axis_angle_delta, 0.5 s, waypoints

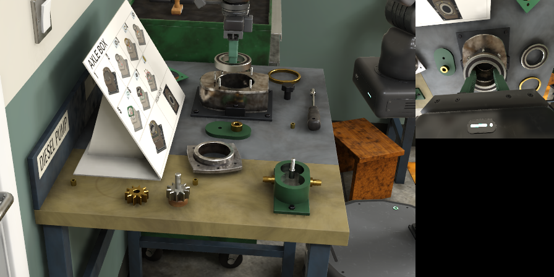R 576 145 979, 0 0 -100, -16 -99 0, 40. Base. Camera 775 1700 1608, -8 -87 -48, -100 8 2

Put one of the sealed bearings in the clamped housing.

position: -0.9 0.1 -3.0; gripper: 5.3
base: 0.0 0.0 0.0
